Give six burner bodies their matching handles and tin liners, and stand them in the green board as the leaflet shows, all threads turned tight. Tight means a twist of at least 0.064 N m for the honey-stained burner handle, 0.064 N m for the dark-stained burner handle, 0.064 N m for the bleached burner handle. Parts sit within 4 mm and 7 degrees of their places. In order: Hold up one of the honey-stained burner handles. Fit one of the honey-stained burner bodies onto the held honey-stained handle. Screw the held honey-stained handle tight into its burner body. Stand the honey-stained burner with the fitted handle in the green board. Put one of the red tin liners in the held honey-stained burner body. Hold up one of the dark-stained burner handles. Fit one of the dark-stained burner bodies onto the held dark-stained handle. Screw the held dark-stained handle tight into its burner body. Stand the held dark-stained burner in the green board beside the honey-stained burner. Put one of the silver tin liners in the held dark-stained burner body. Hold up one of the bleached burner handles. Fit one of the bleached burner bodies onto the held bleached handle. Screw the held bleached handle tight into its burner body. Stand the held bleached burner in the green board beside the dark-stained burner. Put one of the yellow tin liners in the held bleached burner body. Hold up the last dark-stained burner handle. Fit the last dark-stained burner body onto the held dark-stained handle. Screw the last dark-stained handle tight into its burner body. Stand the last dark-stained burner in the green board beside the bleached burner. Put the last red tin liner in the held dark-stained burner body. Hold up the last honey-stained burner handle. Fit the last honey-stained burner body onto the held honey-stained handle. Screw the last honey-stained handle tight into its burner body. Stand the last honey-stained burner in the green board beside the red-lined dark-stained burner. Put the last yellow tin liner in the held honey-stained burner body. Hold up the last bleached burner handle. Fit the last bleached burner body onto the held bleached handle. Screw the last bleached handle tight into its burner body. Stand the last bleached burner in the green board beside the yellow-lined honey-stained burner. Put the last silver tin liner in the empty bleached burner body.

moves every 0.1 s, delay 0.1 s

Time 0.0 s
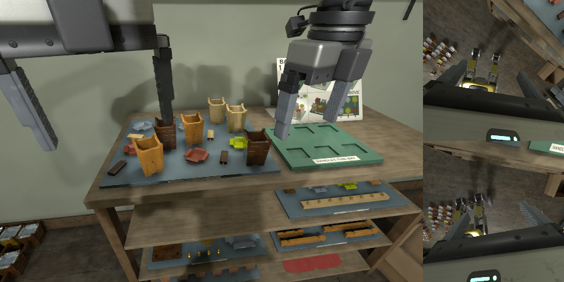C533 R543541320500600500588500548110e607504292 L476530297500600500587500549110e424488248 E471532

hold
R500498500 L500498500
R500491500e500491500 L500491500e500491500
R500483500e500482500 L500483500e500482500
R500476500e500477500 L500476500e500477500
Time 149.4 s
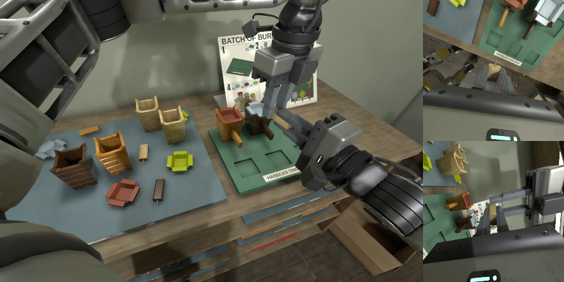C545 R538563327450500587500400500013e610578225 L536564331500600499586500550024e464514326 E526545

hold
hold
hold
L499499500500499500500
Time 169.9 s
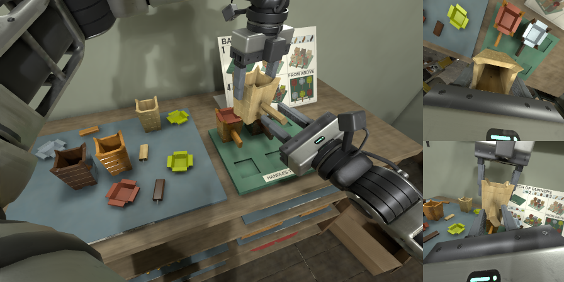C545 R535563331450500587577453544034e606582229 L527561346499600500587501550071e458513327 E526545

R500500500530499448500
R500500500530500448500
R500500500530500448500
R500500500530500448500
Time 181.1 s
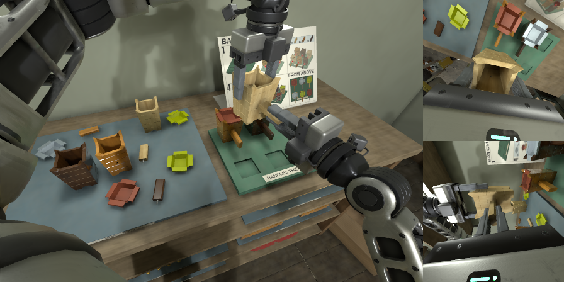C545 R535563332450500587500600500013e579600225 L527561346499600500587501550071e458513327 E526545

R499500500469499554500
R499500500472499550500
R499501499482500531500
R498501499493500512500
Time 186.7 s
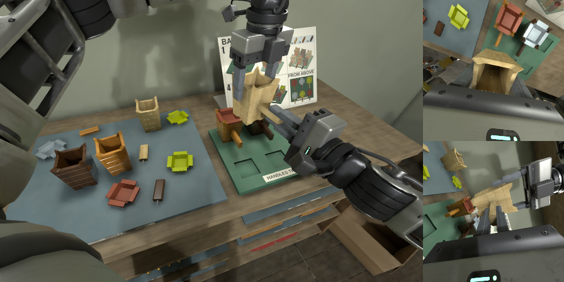C545 R535564332450500587519403511013e612571233 L527561346499600500587501550071e458513327 E526545

R498500499469499553500
R498499499469499553500
R498500499469499553500
R498500499469499553500
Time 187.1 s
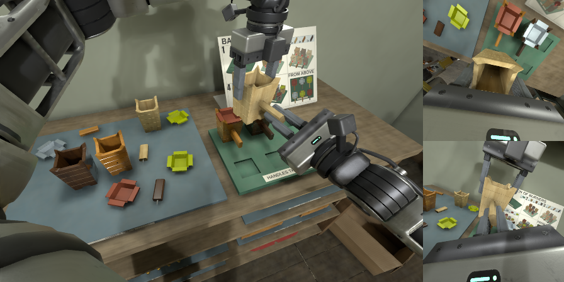C545 R535563332450500587578457545013e607579230 L527561346499600500587501549071e458513327 E526545

R498500500469499553500
R498500500469499552500
R498500500469499552500
R498500499469499553500
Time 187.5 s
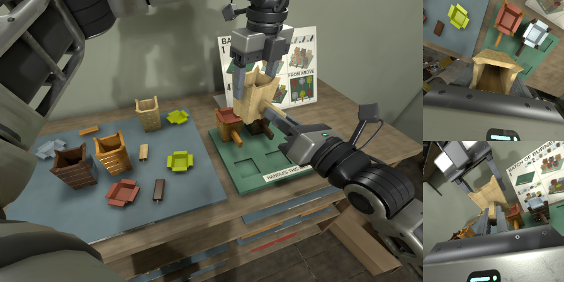C545 R535563332450500587578543545013e598589228 L527561346499600500587501550071e458513327 E526545

R498500499469499553500
R498500500469499553500
R498500500469499553500
R498500500469499553500
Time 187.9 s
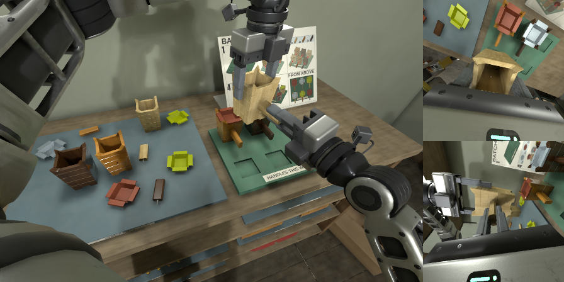C545 R535563332450500587519598511013e583598225 L527561346499600500587501550071e458513327 E526545

R498500499469499553500
R498500499469499553500
R498500500471499549500
R498501500482499531500
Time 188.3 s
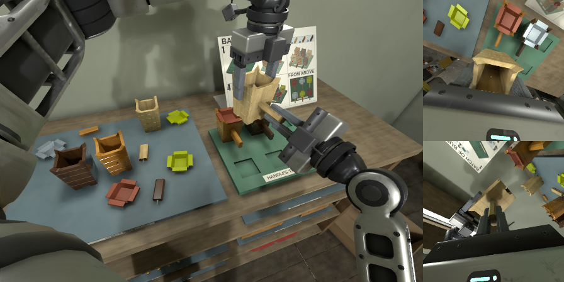C545 R535563332450500587446578469013e563604225 L527561346499600500587501550071e458513327 E526545

R498501500493499512500
hold
hold
R498500499500499500527
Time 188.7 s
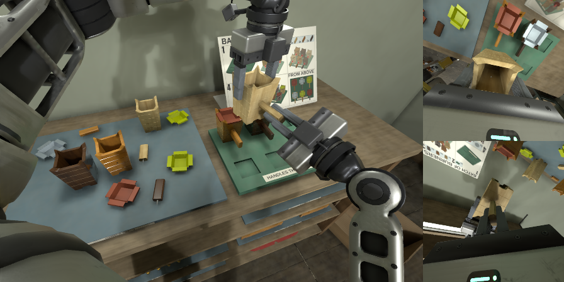C545 R535563332450500587433563461013e556604226 L527561346499600500587501550071e458513327 E526545

hold
hold
hold
R500500500502499496500
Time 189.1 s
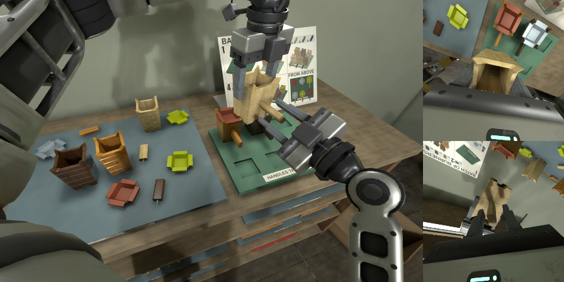C545 R534563332449500586433563461040e556604226 L527561346499600500587500550071e458513327 E526545

R500500500512499478500
R501500500524500459500e541496497
R501500500530500450500
R500500500531500448500
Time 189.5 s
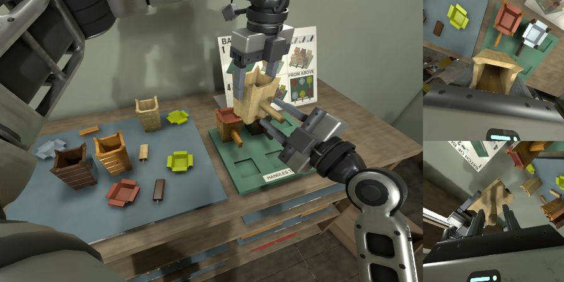C545 R534563332449501586465591479040e565604225 L527561346499600500587500550071e458513327 E526545

R500500500531499448500
R500500500530499448500
R500501500530500448500
R500500499531500448500
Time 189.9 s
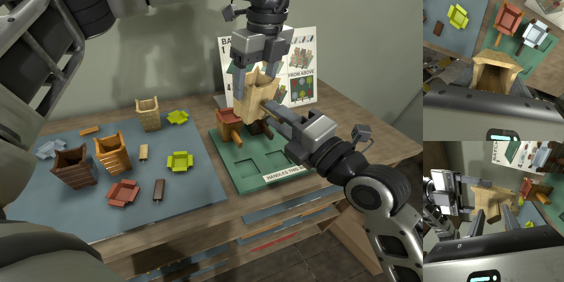C545 R534563332449501586540589523040e584598226 L527561346499600500587501550071e458513327 E526545

R500500499531499449500
R500500500530499449500
R500500500530500448500
R500500500527500449500
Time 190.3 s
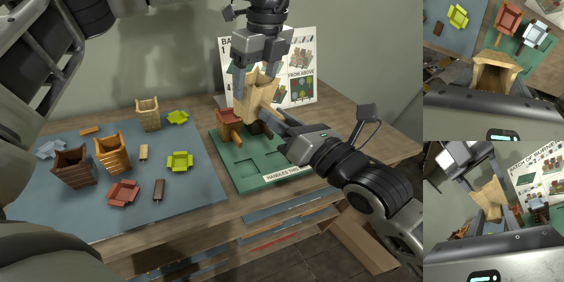C545 R534564332449501586585520550040e598589228 L527561346499600500587501550071e458513327 E526545

R499502503510503456500
R499504505492510463500
R500504505483515467500e494474546
R501504504482516467500
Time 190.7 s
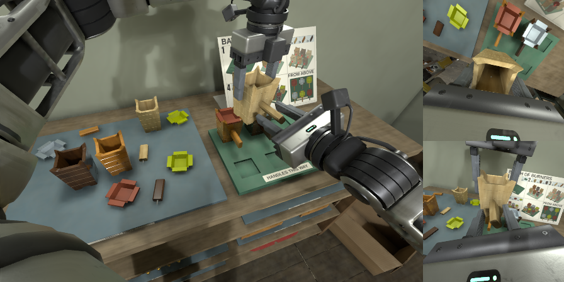C545 R534565334462523590581462544040e604580236 L527561346499600500587501550071e458513327 E526545

R502503503482516467500
R503502502483516469460
R503501500488511480500
hold
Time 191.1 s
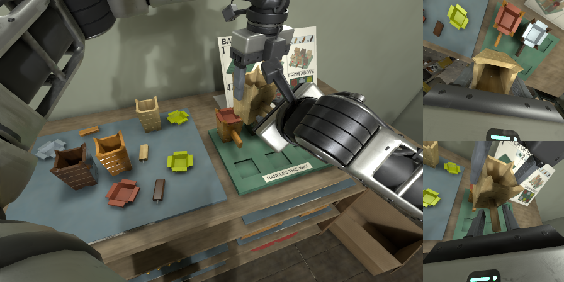C545 R535565335502554584567437539013e594564260 L527561346499600500587501549071e458513327 E526545

hold
R500502500498500502500
R499503500491500513500
R498503499484500526500
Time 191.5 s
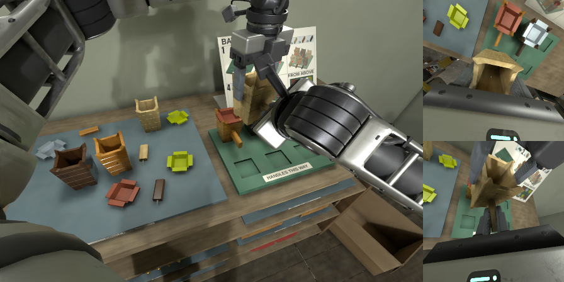C545 R535565335501556583568439540013e593564261 L527561346499600500587501550071e458513327 E526545

R498504498481500532500
R497503497480500532500
R496503497480500532500
R496502498481500530500
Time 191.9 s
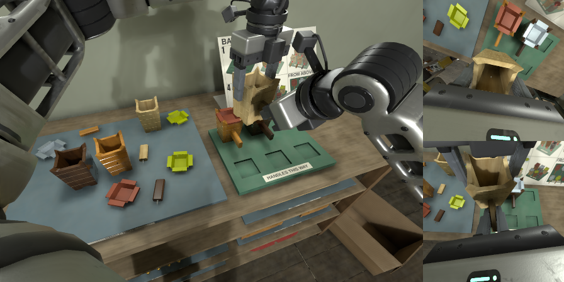C545 R534566334472570565586488550013e593568258 L527562346499600500587501550071e458513327 E526545

R497502498487500520500
hold
hold
hold
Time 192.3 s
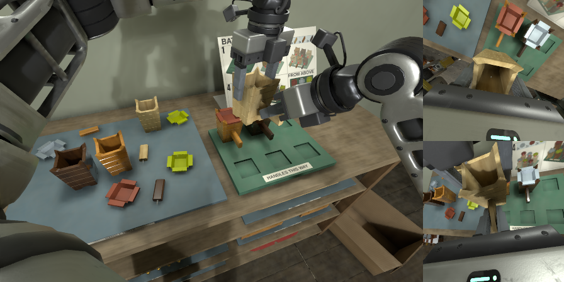C545 R533566334457570557586513550014e591571257 L527561346497600499586503550071e459513327 E526545

R499502500501499496500
R500502500504499491500 L501499501501501498521
R499501499504499493500
hold
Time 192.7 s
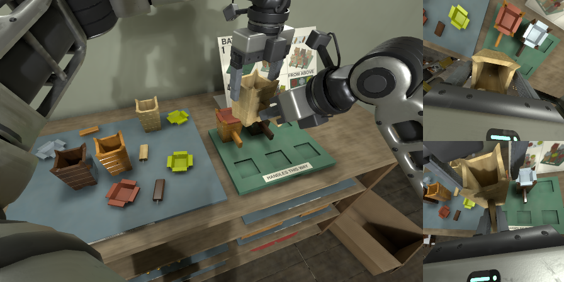C545 R533567334463572559586503551013e592570258 L527561346498600500587502550092e459513327 E526545

hold
L500497500
L500478499500499500500
L498456499500495500503
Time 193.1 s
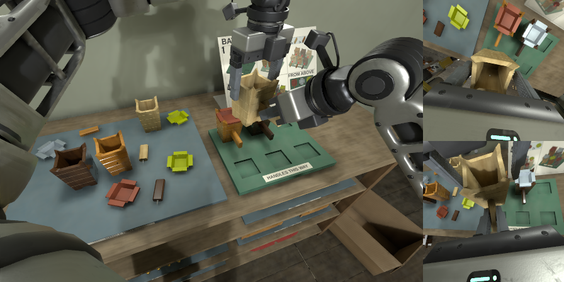C545 R533567334463571559586503551013e592570257 L527560346499600500587501550092e459513327 E526545

L491443499500482500500
L480445498500468500500
L461466497499458500500e467481492
L446492497499453500500
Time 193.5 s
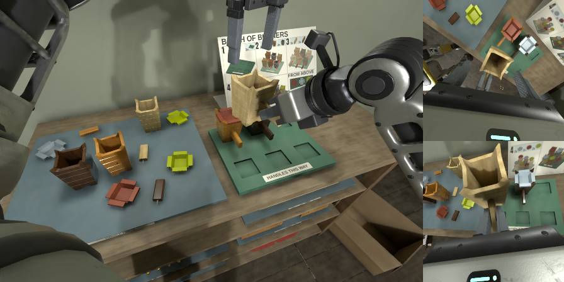C545 R533566334463571559586503551013e592570258 L521538345499600500566501575095e457504324 E526545

R500500501 L446521498499450500500
R500500502 L455542499499449500500
R501500502 L467556499499448500500
L474559499499447500500e466520495
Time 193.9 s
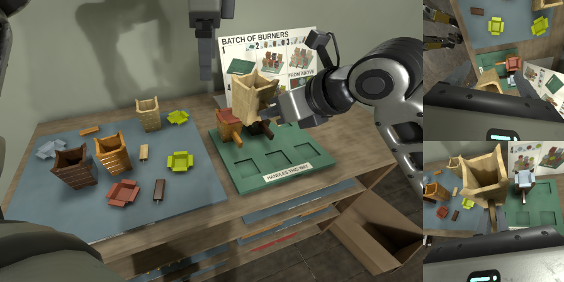C545 R533567334463571559586503551013e592570258 L499552344501600498488502599095e431509321 E526545

R500499500 L478561499500446500500
L480561499500446500500
L480562500500448500500
L479562500500449500500
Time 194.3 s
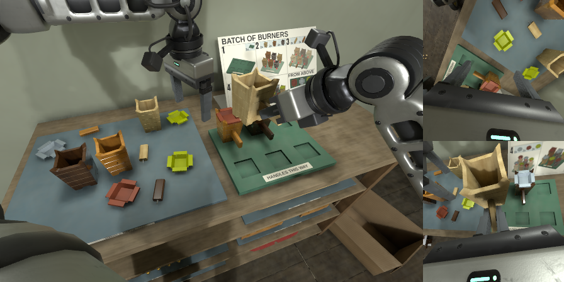C545 R533566334463571559586503551013e592570258 L491575344502600499427502569095e423515320 E526545

L480562500500452500500
L481561500500457500500e489519497
L484554500501466500500e495516499
L489544500501477500500e498512500
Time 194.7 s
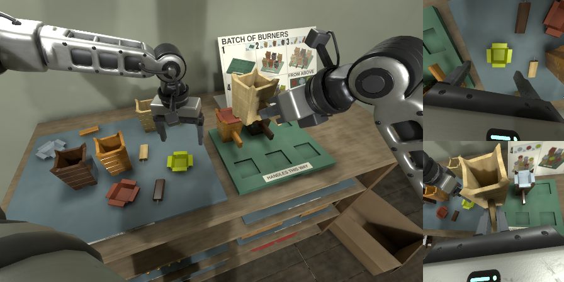C545 R533566334463571559586503551013e592570258 L482604344502600501400502504095e417526319 E526545

L494525500501488500500
L498508500
hold
hold
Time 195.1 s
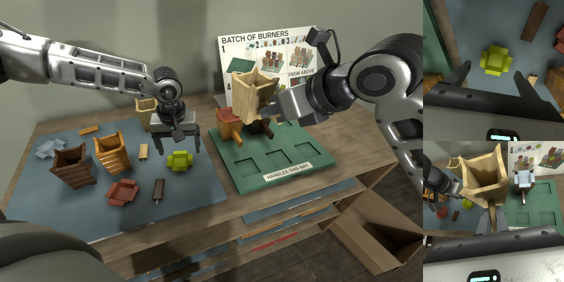C545 R533566334463571559586503551013e592570258 L480609344502600502400502493095e417527319 E526545

hold
L499509497499499501500
L497518495498499501500
L498522496
L499519499
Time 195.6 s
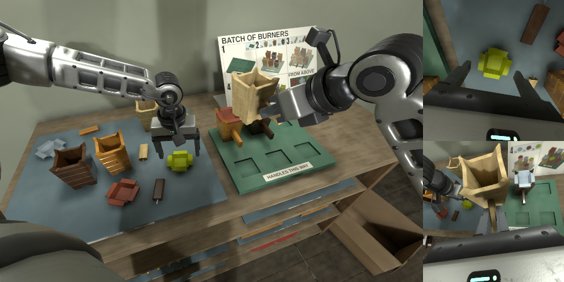C545 R533566334463571559586503551013e592570258 L480613343501600500400501492095e418529319 E526545

L500514499500500501500
L500508500
L500504500500500500500
hold
